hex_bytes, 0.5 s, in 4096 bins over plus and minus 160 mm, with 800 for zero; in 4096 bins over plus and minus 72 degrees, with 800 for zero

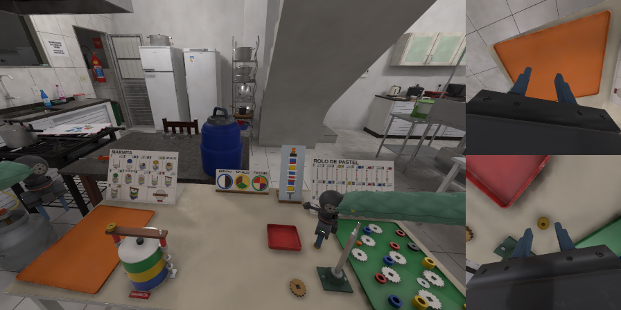R 370 661 503, 0 100 0, 57 0 82, 45. L -709 529 526, 0 100 -1, 59 0 81, 48. Base. Camera 711, 0 45 89, 100 0 0

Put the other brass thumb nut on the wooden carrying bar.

80C7F68D180080080096380080080080080080090A800800800
